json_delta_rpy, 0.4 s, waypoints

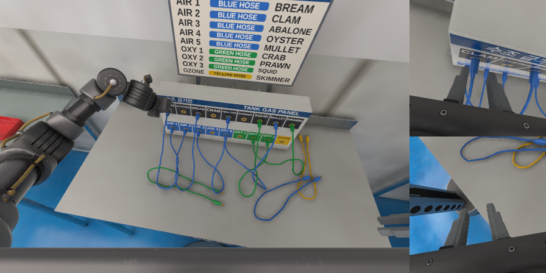R 220 -491 234, 9 53 -84, 75 -60 -30, 30. L 662 163 222, 50 -20 -85, -19 -97 12, 30. Base. Head 0 54. Camera 124 -1 790, 58 0 -81, 0 -100 0

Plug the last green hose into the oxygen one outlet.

{"right": {"position": {"x": -1.2, "y": 0.0, "z": 0.2}}, "left": {"position": {"x": -77.3, "y": -41.5, "z": 6.3}, "rotation": {"roll": -0.2, "pitch": -3.2, "yaw": -25.9}}, "base": {"forward": 0.1, "left": 0.0, "turn_left": 0.0}, "head": {"pan": -0.1, "tilt": 0.1}}
